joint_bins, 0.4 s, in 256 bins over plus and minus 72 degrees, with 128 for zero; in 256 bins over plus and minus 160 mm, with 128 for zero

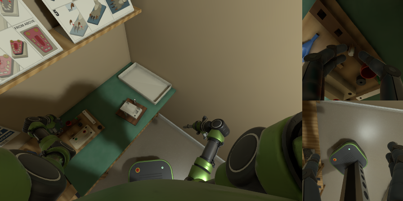R joints 40 -20 112 40 -93 83, 326 -331 107, 6 -4 -100, -54 -84 0, 126, tips 0 -75 146, 12 74 147, -12 74 147. L joints 53 25 53 34 -60 113, 455 634 64, -6 0 -100, 100 -3 -6, 22, tips 0 20 145, 12 -19 146, -12 -20 146. Torso joints 821. Base. Camera 100 -4 970, 50 -5 -86, -9 -100 0

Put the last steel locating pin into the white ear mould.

128 128 128 128 128 128 255 128 128 128 128 128 128 128 128 128 128 129 125 129 129 127 33 128 125 127 128 131 127 128 130 127 128 128 128 128
